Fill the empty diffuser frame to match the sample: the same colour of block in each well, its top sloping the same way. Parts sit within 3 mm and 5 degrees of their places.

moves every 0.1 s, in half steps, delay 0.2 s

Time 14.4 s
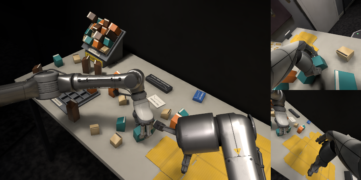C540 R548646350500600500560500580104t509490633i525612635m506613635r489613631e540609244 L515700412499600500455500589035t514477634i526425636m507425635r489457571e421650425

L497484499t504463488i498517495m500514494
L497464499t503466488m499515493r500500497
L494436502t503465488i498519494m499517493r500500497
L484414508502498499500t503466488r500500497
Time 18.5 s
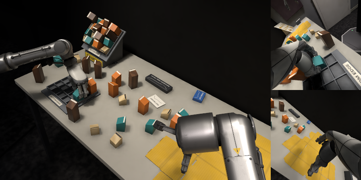C540 R548646350500600500560500580104t509490633i525612635m506613635r489613631e540609244 L439697467498600499428500569033t514475634i526426635m507426635r489454561e348651446

Li499499500m500499500
L498498501t500500499i500499500m500499500
L498496501t500502500i500497500m500497500
L499482498t499506500i500493500m500493500r500501503
L502464493500496500500t499508501i500492500m500491500r500502506
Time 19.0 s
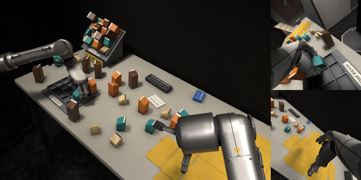C540 R548646350500600500560500580104t509490633i525612635m506613635r489613631e540609244 L439697467498600499428500569038t514477633i526423636m506423635r489454561e348651446

L509440478500486500500t499505500m500494500r500503507
L519422457500476500500r500502507
L535422429502458499500
L550438405502444499500r500500503
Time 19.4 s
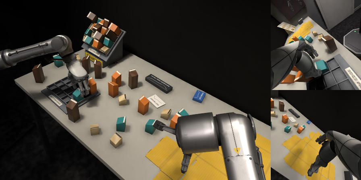C540 R548646350500600500560500580104t509490633i525612635m506613635r489613631e540609244 L442686462498600499421499562052t513484634i526415636m506415636r489457568e346647447

L557466389499434498500
L561490382499430498500
L561516382501432497500
L558536387501436496500
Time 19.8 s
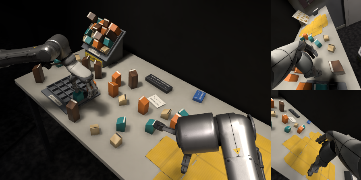C540 R548646350500600500560500580104t509490633i525612635m506613635r489613631e540609244 L453678441497600500402498520052t513483634i526415636m506415635r489457571e345647447

L550556405501446496500
L537568428501458497500
L519560457501476497500
L506544481499490498500
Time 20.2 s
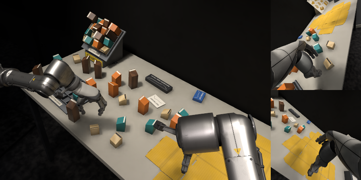C540 R548646350500600500560500580104t509490633i525612635m506613635r489613631e540609244 L464688421499600500402499480052t513483634i526415636m506415635r489457571e358662443

L500524494
hold
hold
hold
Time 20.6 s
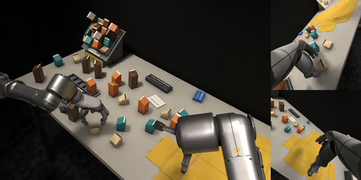C540 R548646350500600500560500580104t509490633i525612635m506613635r489613631e540609244 L465694418500600499403500476052t513483634i526415636m506415635r489457571e359667441

L498520501502500499500t501497501i500504500m500504500
L496540501t501495501i500505500m500505500
L496544501502500499500t501495500i500505500m500505500
L498534501t501495500i500506500m500505500
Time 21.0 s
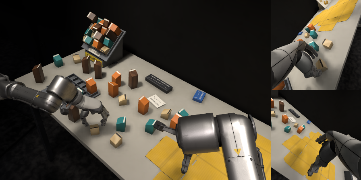C540 R548646350500600500560500580104t509490633i525612635m506613635r489613631e540609244 L465699419500600500403500476047t513481634i526418636m506418635r489457571e359670439

L497518499t501495500i500506500m500505500
L497506499i500506500m500505500
Lt501495500i500506500m500505500
Lt500499500i500502500m500501500
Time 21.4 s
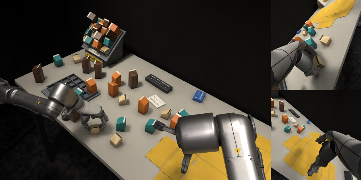C540 R548646350500600500560500580104t509490633i525612635m506613635r489613631e540609244 L465704419500600501403500476036t514476635i526425636m506424636r489457571e358673438

Lt501485497i499507498m500506498r500500499
L497496499t503472492i498513496m500512495r500500497
L497480499t504463486i498518494m500516493
L494458502500502500500t504465487r500500497
L486428513500510500500t504464487i497519494m499517493r500500497
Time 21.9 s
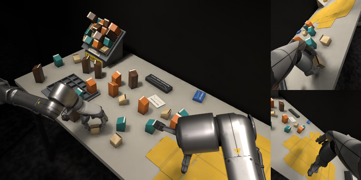C540 R548646350500600500560500580104t509490633i525612635m506613635r489613631e540609244 L465702419500600501403500476032t515474634i526426636m507425635r489457569e358672438

L474402528500520500500t504465487m499518493r500500497
L454394550501536502500t504465487r500499497
L434400572501552502500t504465487r500499497
L419418589498564501500t504465487r500499497
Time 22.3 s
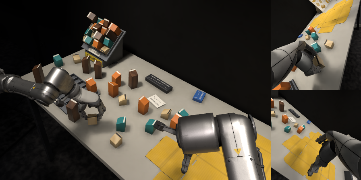C540 R548646350500600500560500580104t509490633i525612635m506613635r489613631e540609244 L460685425499600502400500491032t515474634i525426635m507426635r489456565e353657445

L412440600498570501500t504465487r500499497e421416504
L409472605497574499500t504465487
L410506601497574499500t504465487r500499498
L427542582498560501500t504465487r500498499
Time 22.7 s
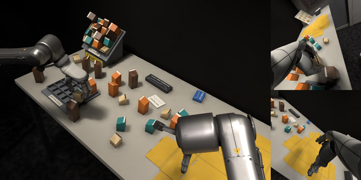C540 R548646350500600500560500580104t509490633i525612635m506613635r489613631e540609244 L443672445500600502408499540032t515474634i525426635m507426635r489455561e336639447

L448566556498542501500t504465487
L470566529499524503500t503465487
L485548512501510502500t503465487
L494526502t503465487
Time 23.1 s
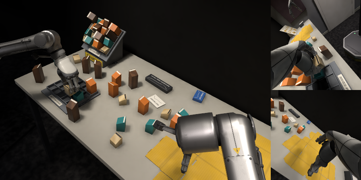C540 R548646350500600500560500580104t509490633i525612635m506613635r489613631e540609244 L431684458501600500426501568032t515474634i525426635m507426635r489453560e334642446

Lt503465487i498519494
Lt503465487
Lt503465487
Lt503465487
L499504498t503465487
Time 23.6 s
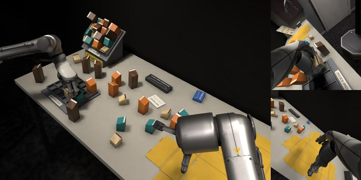C540 R548646350500600500560500580104t509490633i525612635m506613635r489613631e540609244 L431687458501600501427500568032t515474634i526426635m507426635r489453560e334644445

L499512498499500503500t503465487
L499526498t503465487
L499538498t503465487
L497538499t503465487
L497532499t503465487
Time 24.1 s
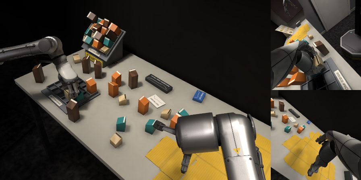C540 R548646350500600500560500580104t509490633i525612635m506613635r489613631e540609244 L431691458499600500427500568032t515474634i526426635m507426635r489453560e335647445

L497522499t503465487
L497518499t503465487
L497516499t503465487
L499516498t503465487
